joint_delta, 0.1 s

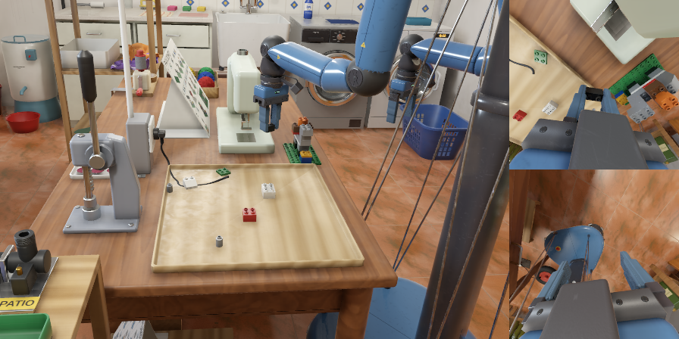R joints 2 -29 121 0 -91 -2, 253 -222 881, 0 0 -100, 0 -100 0, 94. L joints -3 0 97 0 -97 0, 437 198 887, 1 1 -100, -6 -100 -1, 31. Torso joints 805. Base. Camera -458 1115 1353, 65 -63 -43, -68 -73 4

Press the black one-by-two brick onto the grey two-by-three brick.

R501500500500500499500 L400488546505467431489 B500500500
